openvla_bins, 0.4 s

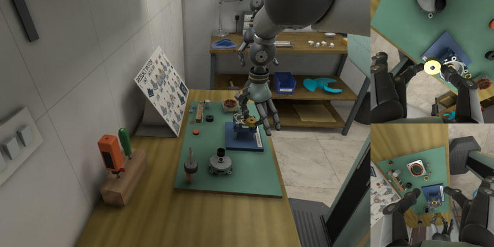R 287 -261 1003, -1 90 43, 97 12 -22, 48, tips 0 -34 145, 23 100 132, 0 32 146, -23 100 132. L 234 -17 812, 4 82 57, -55 -46 70, 32, tips 0 26 145, 23 -91 138, 0 -23 147, -23 -91 138. Base. Camera 1459, -4 -82 -58

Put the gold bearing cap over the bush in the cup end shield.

128 128 129 128 128 128 98 128 128 128 128 128 128 128 128 128 128 128 128 126 107 173 129 129 129 35 128 128 128 128 128 128 128 128 128 128 128 128 128 128 128
